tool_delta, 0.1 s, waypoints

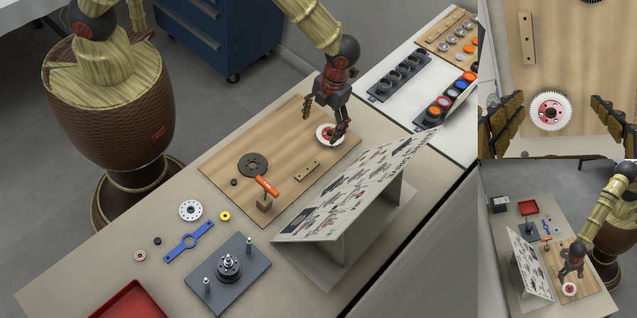R 252 954 768, -1 100 -1, -69 0 73, 102. Base. Camera 1039, 1 83 56, 100 -1 0

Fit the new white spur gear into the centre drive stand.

R456485524500499498499 B500499500
